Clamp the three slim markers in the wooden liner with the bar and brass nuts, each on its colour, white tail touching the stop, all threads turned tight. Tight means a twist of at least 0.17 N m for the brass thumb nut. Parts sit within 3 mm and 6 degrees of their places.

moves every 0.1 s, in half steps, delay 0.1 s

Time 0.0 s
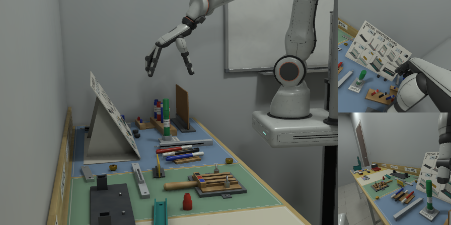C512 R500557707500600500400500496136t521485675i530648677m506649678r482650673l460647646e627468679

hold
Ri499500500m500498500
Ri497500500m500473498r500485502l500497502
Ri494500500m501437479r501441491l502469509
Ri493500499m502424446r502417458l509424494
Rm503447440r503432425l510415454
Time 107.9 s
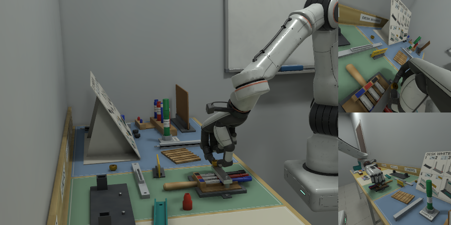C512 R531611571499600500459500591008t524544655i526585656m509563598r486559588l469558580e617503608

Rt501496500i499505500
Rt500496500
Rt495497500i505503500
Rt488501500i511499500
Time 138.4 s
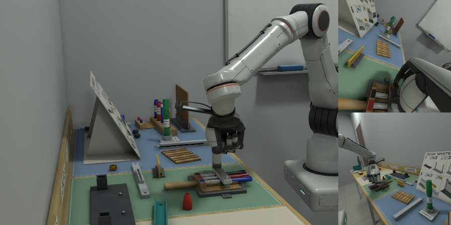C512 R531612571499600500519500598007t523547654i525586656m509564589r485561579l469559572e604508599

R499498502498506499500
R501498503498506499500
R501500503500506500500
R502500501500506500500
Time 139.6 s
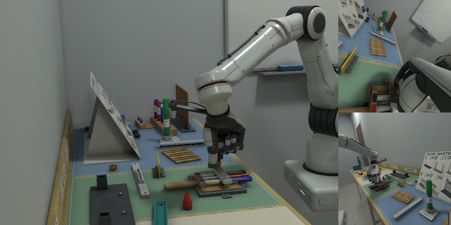C512 R530612571499600500534500594006t526547653i525586656m509564589r485561579l469559572e601510597

R503498499500508500500
R503498499500512500500
R503498499500514500500t502516494
R504498500500514500500
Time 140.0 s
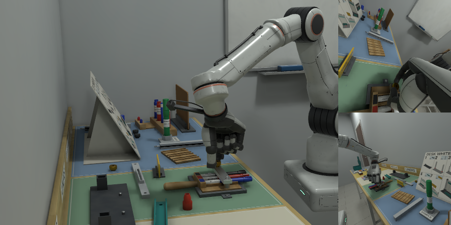C512 R530612571500600501540500591006t525548653i525586656m509564589r485561579l469559572e599511597

R504498500498510499500
R504500500498506499500
R505500498500506500500
R505498498500506500500
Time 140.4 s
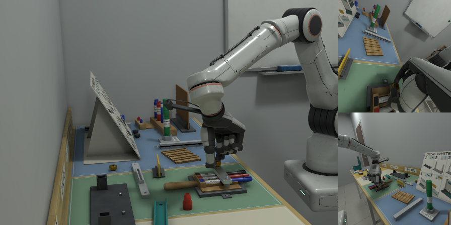C512 R530612571500600500546500589006t524548654i525586656m509564589r485561579l469559572e598511597

R505498498500506500500
R505500498500506500500
R505500498500506500500
R505498498500506500500
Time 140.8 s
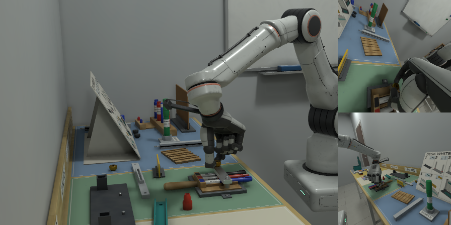C512 R530612571500600500549500587006t524548654i525586655m509564589r485561579l469559572e597512596

R505498498500506500500
R505500498500506500500
R505498498500506500500
R505498498500506500500
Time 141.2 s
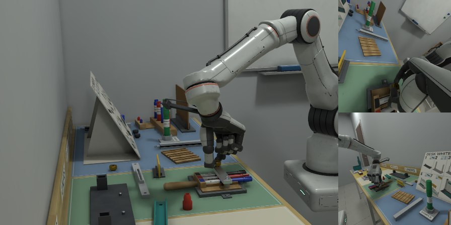C512 R530612571500600501552500585006t524548654i525586655m509564589r485561579l469559572e596512596

R505500498500506500500
R502498501500498500500
hold
hold
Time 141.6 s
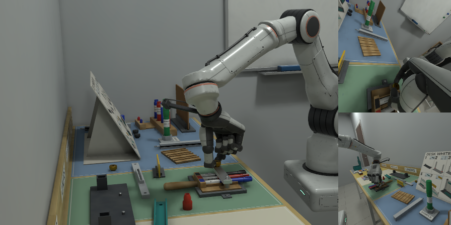C512 R530612571500600500552500585006t524548654i525586656m509564589r485561579l469559572e596512596

hold
hold
R504498502500506500500
R504498502500512500500
R503498499500512500500
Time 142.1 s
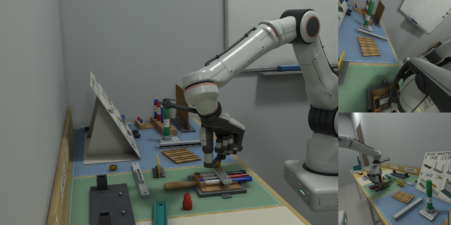C512 R530612571500600501554500584006t524548654i525585655m509564589r485561579l469559572e596512596

R504498500500512500500
R504498500500512500500
R504498500500512500500
R504498500500508500500
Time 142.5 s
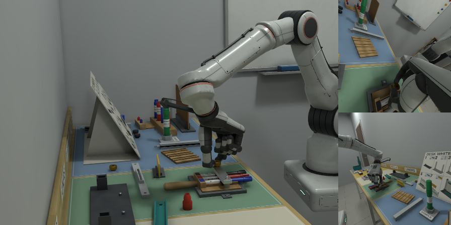C512 R530612571500600501561499579006t523548654i525585655m509564589r485561579l469559572e595513596

hold
hold
R502498501
hold
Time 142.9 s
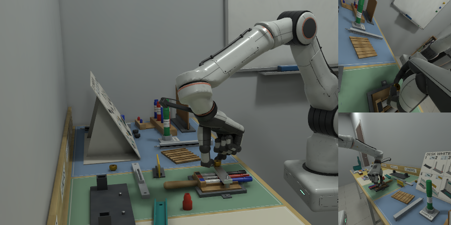C512 R530612571500600501563499578003t527550653i526584655m509564589r485561579l469559572e594513597

Rt500514495i503484493
hold
Rt500512495i503486494
Rt500505497i501495497
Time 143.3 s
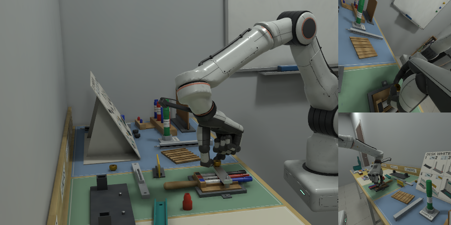C512 R529612572500600501563499578001t527551654i527582655m509564589r485561579l469559572e594513597

Rt500500499i499501499
Rt500499499i499502499
Rt500499500i499502500
Rt500498500i500502500r501500500l499500500
Rt499495501i499504500m500500501r501500501l499500501
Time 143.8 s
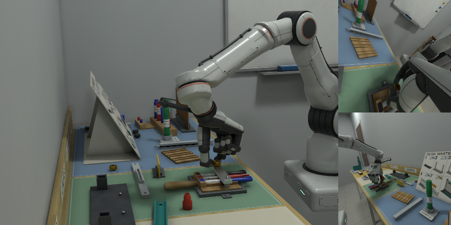C512 R529612572500600501563499578005t528549653i526585655m509564589r485561579l469559572e594513596

Rt498493501i499506500m500499507r501499502l499500504
Rt497494501i499506501m500497511r500497509l501497507
Rt498497500m500498511r499498506l503495506
Ri500501501m500499508l502498506
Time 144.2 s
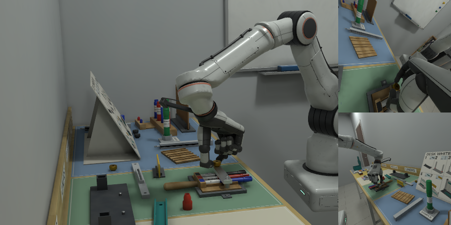C512 R530612571500600501563499578014t526542655i525591655m509562596r486559583l468558576e594513596

R504498500r500500503l501500505
R509498496m499500503
R510498494i500499500r500500503
R508498497r500500503l501500501
